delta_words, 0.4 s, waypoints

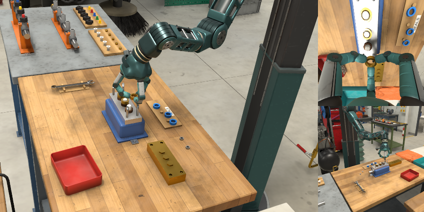R -23 666 1034, -1 100 -1, 99 0 -12, 21, tips 0 -20 135, 16 9 136, -16 9 136. Base. Camera 807, 5 55 83, 100 -9 0

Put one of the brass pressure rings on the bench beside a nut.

R right 78 down 17 near 42 tipaway 0 close 15t500503498i495496497m505496496 B500500500
